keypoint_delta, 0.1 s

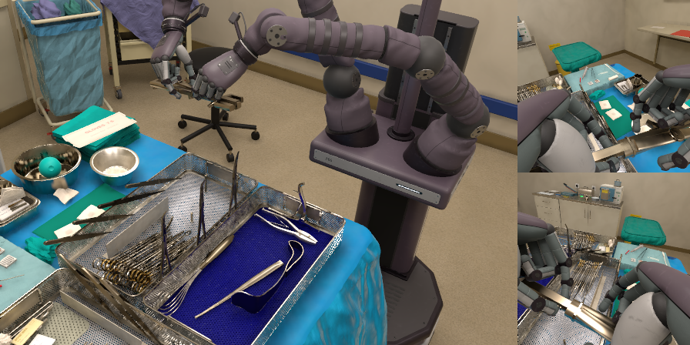R -156 664 1267, 38 88 -29, -59 -1 -81, 26, tips 15 12 140, 15 71 141, 6 35 80, -9 32 70, -23 32 62. L -107 652 1222, -35 87 34, 69 -1 73, 2, tips 14 -28 139, 15 -53 140, 7 -37 65, -9 -37 57, -23 -36 51. Camera 946, 3 59 81, 100 -5 0

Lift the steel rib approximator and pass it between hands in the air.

R503507498500500500500500500t500500500i500500500m500500500r500500499l500500500 L501499500495499497502499503t504467486i506533480m500500501r500500500l500501501
